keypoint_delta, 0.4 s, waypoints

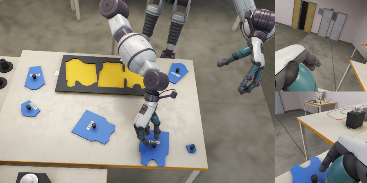R 136 1045 500, 34 84 -42, -78 0 -63, 16, tips 22 33 153, 23 84 154, 8 55 93. L 416 773 646, -67 67 -33, -37 10 93, 119, tips 21 13 152, 30 -130 154, 6 -130 154. Camera 1089, 6 81 58, 100 -7 0

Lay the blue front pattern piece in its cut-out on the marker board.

R507510491492499493507499505t500508500i501493500m500499500 L500500500499500500499500500
